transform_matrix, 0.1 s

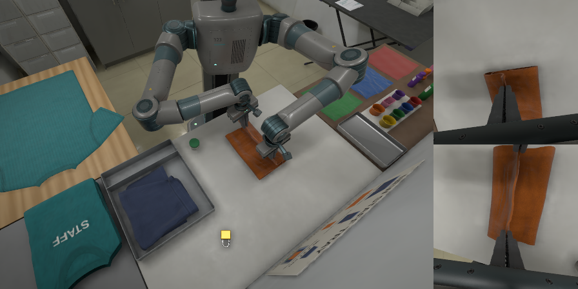R 436 30 903, -10 20 -97, 41 -88 -23, 3. L 611 113 897, -11 22 -97, 41 -88 -25, 3. Base. Camera 1015 -195 1715, -51 8 -85, 14 99 1
right matrix: 0.904 0.414 -0.102 0.436 0.427 -0.881 0.205 0.030 -0.005 -0.229 -0.973 0.903; gripper: 0.003
left matrix: 0.904 0.414 -0.109 0.611 0.428 -0.877 0.220 0.113 -0.005 -0.245 -0.969 0.897; gripper: 0.003
base: 0.000 0.000 0.000

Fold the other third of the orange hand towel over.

right matrix: 0.904 0.410 -0.121 0.448 0.427 -0.869 0.249 0.006 -0.003 -0.277 -0.961 0.879; gripper: 0.000
left matrix: 0.904 0.411 -0.120 0.623 0.428 -0.865 0.261 0.089 0.004 -0.287 -0.958 0.873; gripper: 0.001
